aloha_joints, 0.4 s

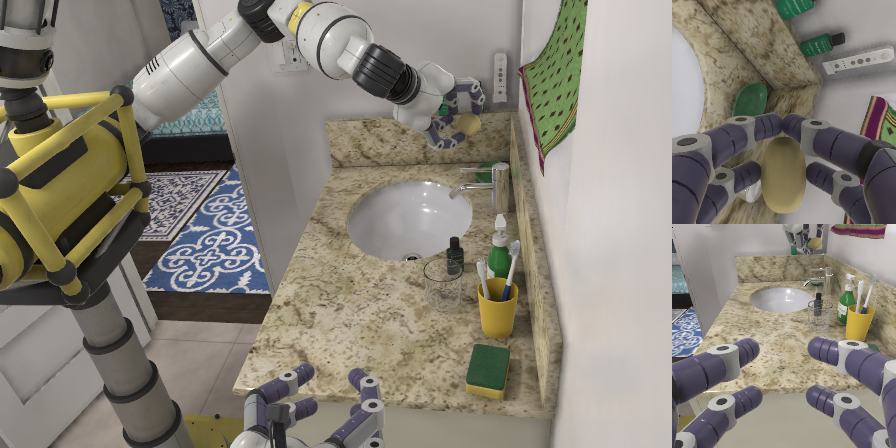R joints 41 50 -13 83 -56 90 -152, 730 -422 1047, 8 96 -27, 100 -9 -1, 50, tips 29 -38 234, 29 38 234, -29 37 234, -29 -38 234. L joints 120 21 -120 82 70 -94 -87, 928 382 1129, 47 65 -60, 55 31 77, 0, tips 29 9 234, 29 -13 234, -29 -37 234, -29 37 234. Torso joints 562. Camera 909 -918 1657, -21 82 -53, 98 16 -14
[2.100, 0.358, -2.087, 1.435, 1.221, -1.648, -1.513, 0.00, 0.029, 0.009, 0.234, 0.029, -0.013, 0.234, -0.029, -0.037, 0.234, -0.029, 0.037, 0.234, 0.721, 0.868, -0.229, 1.444, -0.969, 1.570, -2.653, 0.25, 0.029, -0.038, 0.234, 0.029, 0.038, 0.234, -0.029, 0.037, 0.234, -0.029, -0.038, 0.234, 0.562]

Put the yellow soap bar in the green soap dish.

[2.086, 0.409, -2.170, 1.469, 1.120, -1.559, -1.772, 0.00, 0.029, 0.008, 0.234, 0.029, -0.010, 0.233, -0.029, -0.034, 0.233, -0.029, 0.035, 0.233, 0.722, 0.867, -0.230, 1.443, -0.968, 1.572, -2.653, 0.25, 0.029, -0.038, 0.234, 0.029, 0.038, 0.234, -0.029, 0.038, 0.234, -0.029, -0.038, 0.234, 0.562]
